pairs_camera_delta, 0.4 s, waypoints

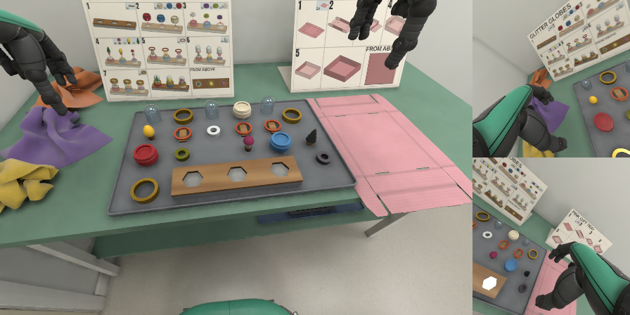R 196 -163 279, -2 63 78, -8 -78 63, 76, tips 15 1 124, 24 91 126, 6 92 125, -10 40 67, -21 39 60. L -295 -113 335, -2 62 78, 39 72 -57, 76, tips 15 -1 124, 24 -91 126, 6 -92 125, -10 -40 66, -21 -39 60. Base. Head -5 38. Camera 406, 2 -63 -78

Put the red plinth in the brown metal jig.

R: position x=+0 y=+0 z=+0 grip=-3 thumb thumb_x=+0 thumb_y=+2 thumb_z=+0 index index_x=+0 index_y=+0 index_z=+0 middle middle_x=+1 middle_y=-1 middle_z=+0 ring ring_x=+0 ring_y=+0 ring_z=-1 little little_x=+0 little_y=+0 little_z=-1 | L: position x=-7 y=+70 z=+12 rotation rx=+0.4 ry=-13.5 rz=-16.9 grip=-3 thumb thumb_x=+0 thumb_y=-2 thumb_z=+0 index index_x=+0 index_y=+0 index_z=+0 middle middle_x=+0 middle_y=+1 middle_z=+0 ring ring_x=+0 ring_y=+0 ring_z=-1 little little_x=+0 little_y=+0 little_z=-1 | base forward=+0 left=+0 turn_left=+0.0
